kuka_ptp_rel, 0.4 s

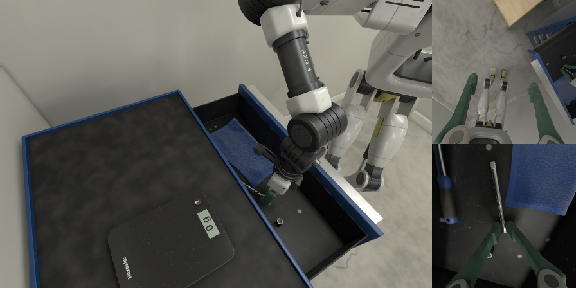R joints -52 129 46 104 -54 -6 69, 508 -436 23, 4 -5 -100, -94 32 -6, 14. L joints 145 -5 -100 78 -84 34 172, 514 -36 331, -8 0 -100, 0 -100 0, 124. Torso joints 451. Camera 837 -551 668, -59 -12 -80, -27 96 6

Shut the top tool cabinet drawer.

R: PTP_REL {A1 0.27, A2 -0.01, A3 -0.08, A4 -0.17, A5 -0.07, A6 -0.03, A7 -0.13}
R: GRIP(35.7)
L: PTP_REL {A1 0.00, A2 0.10, A3 0.08, A4 0.19, A5 0.00, A6 -0.06, A7 0.12}
